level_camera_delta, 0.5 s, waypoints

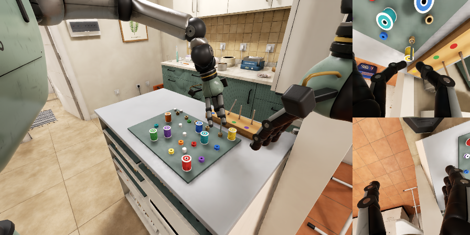R 183 177 160, 0 100 0, -44 0 90, 126, tips 0 -75 145, 23 74 147, 0 74 147, -23 74 147. L 163 300 555, 33 94 -12, 33 0 94, 17, tips 0 18 145, 23 -102 129, 0 -17 147, -23 -102 129. Base. Camera 422, -3 49 87, 100 5 0

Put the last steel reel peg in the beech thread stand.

R500500500 L502507499500500500501t500500500i500500500m500500500r500499499 B500500500
